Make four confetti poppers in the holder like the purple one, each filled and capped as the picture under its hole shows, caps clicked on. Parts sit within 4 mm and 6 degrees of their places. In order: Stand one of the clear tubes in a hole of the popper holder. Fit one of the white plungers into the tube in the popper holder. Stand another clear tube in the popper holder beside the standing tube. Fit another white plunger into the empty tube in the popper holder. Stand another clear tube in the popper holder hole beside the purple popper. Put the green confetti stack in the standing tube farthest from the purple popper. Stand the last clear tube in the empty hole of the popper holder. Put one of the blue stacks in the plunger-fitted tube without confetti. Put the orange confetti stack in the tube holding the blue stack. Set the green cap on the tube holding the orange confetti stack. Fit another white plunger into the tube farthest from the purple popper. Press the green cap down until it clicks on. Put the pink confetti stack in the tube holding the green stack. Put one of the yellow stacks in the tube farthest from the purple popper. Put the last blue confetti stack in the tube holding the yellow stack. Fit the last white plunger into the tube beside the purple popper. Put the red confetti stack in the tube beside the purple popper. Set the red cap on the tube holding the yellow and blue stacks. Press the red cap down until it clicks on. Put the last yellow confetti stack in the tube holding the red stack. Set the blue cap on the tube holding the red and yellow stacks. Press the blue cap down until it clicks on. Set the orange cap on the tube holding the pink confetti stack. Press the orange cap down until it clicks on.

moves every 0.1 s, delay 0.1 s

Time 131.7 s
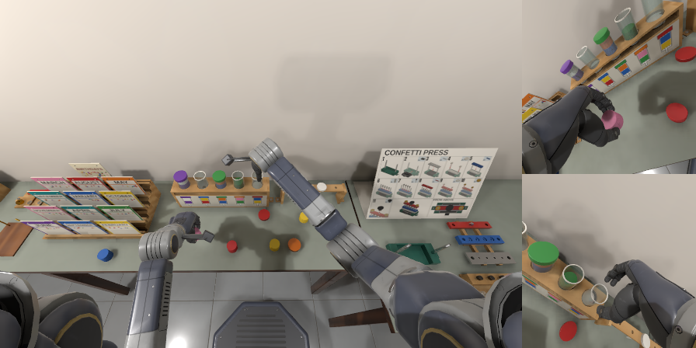C552 R500646363501600501491500600049t515514625i524579626m506578625r490542558l478540552e555621284 L446669317500600500509500400031t515477624i524432625m507431625r491459558l479460553e452630215 E500552

R545516477500502500500r500498504 L531471536
R547520476500502500500l500500504 L531471536r500499499l500499499
R546522477500502500500l500500502 L530471536
R545523477500502500500r500501501 L530471536
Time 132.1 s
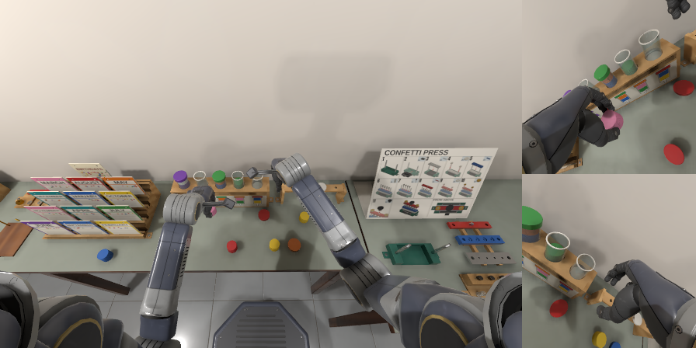C552 R518651354501600501494499600050t515514625i524579626m506580625r490539564l479539559e561629267 L459656334500600500509500400031t515477624i524432625m507431625r490458557l478459552e447635237 E500552

R543526478500502500500r500501501 L530471536
R541530479499502500500r500501501 L530471536
R535535482499502500500 L528474536
R526539486500502500500r500500501 L524481535
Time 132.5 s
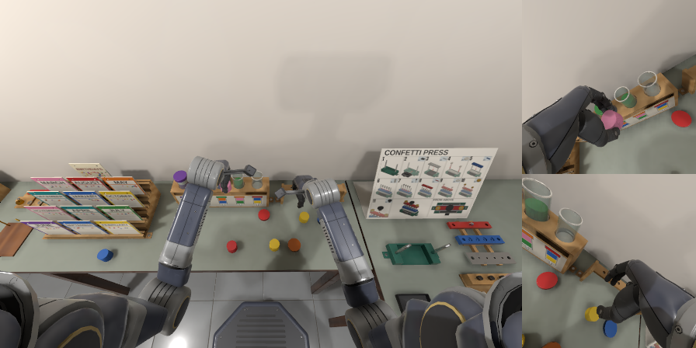C552 R537663344500600500497500600050t515514625i524579626m506580625r490540565l479539560e559634246 L472643350500600500509500400031t515477624i524432625m507431625r490458556l478458551e448631262 E500552

R516536490500502500500 L516491528
R507526495 L506501517
R502514498 L499506508
R500505498 L497505502
